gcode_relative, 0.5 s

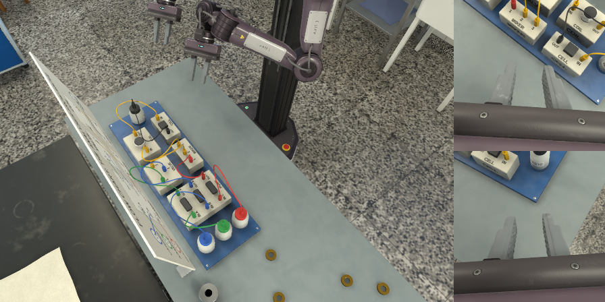R 439 -122 239, 51 35 -79, 56 -83 -1, 30. L 441 118 240, 51 35 -78, 56 -83 0, 31. Base. Camera 835 797 1046, -32 -42 -85, -80 60 1

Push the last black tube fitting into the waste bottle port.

M2
